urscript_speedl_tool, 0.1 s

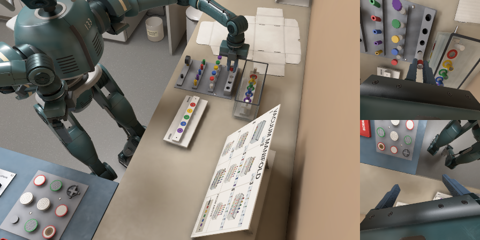R -355 684 529, -1 100 -1, -15 1 99, 110. L 186 869 944, 0 100 0, 95 0 -32, 15. Base. Camera 992, -3 79 61, 100 4 0

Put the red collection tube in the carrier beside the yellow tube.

speedl(in_tool([0.000, 0.000, 0.000, 0.00, 0.00, 0.00]), a=5) # right
rq_move(0) # right
speedl(in_tool([0.013, 0.064, -0.209, 0.00, 0.00, 0.00]), a=5) # left
rq_move(230) # left
set_base([0.000, 0.000, 0.00])
